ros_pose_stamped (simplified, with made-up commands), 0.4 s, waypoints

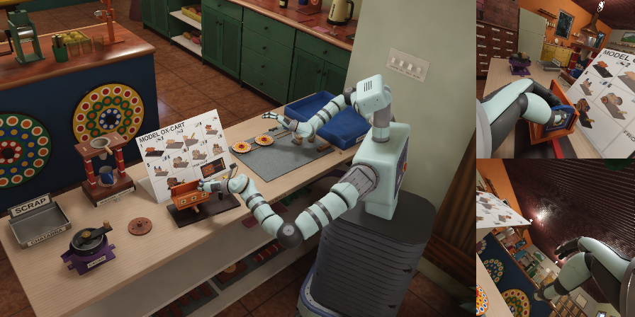R 625 -186 963, 88 13 -45, 42 18 89, 72, tips 13 -3 104, 18 81 105, 4 81 105. L 663 357 942, 74 -45 -50, -53 -85 -2, 3, tips 13 -31 105, 18 -46 106, 4 -46 105. Base. Camera -72 1488 2088, 36 -71 -60, -88 -48 4
right_pose: {position: {x: 0.6250, y: -0.1860, z: 0.9626}, orientation: {x: 0.516, y: 0.676, z: 0.378, w: 0.366}}
right_gripper: {position: 0.0715}
right_thumb: {thumb_x: 0.0132, thumb_y: -0.0029, thumb_z: 0.1045}
right_index: {index_x: 0.0180, index_y: 0.0812, index_z: 0.1051}
right_middle: {middle_x: 0.0037, middle_y: 0.0813, middle_z: 0.1054}
left_pose: {position: {x: 0.6631, y: 0.3573, z: 0.9417}, orientation: {x: 0.830, y: -0.243, z: 0.485, w: 0.128}}
left_gripper: {position: 0.0026}
left_thumb: {thumb_x: 0.0133, thumb_y: -0.0312, thumb_z: 0.1047}
left_index: {index_x: 0.0183, index_y: -0.0464, index_z: 0.1056}
left_middle: {middle_x: 0.0036, middle_y: -0.0464, middle_z: 0.1051}
base: {forward: 0.0000, left: 0.0000, turn_left: 0.000}

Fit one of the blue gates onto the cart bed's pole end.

right_pose: {position: {x: 0.6248, y: -0.1860, z: 0.9623}, orientation: {x: 0.516, y: 0.676, z: 0.378, w: 0.366}}
right_thumb: {thumb_x: 0.0133, thumb_y: -0.0028, thumb_z: 0.1045}
right_index: {index_x: 0.0180, index_y: 0.0817, index_z: 0.1050}
right_middle: {middle_x: 0.0037, middle_y: 0.0815, middle_z: 0.1054}
left_pose: {position: {x: 0.6631, y: 0.3576, z: 0.9407}, orientation: {x: 0.831, y: -0.243, z: 0.485, w: 0.128}}
left_gripper: {position: 0.0044}
left_thumb: {thumb_x: 0.0136, thumb_y: -0.0300, thumb_z: 0.1047}
left_index: {index_x: 0.0180, index_y: -0.0476, index_z: 0.1057}
left_middle: {middle_x: 0.0036, middle_y: -0.0480, middle_z: 0.1052}
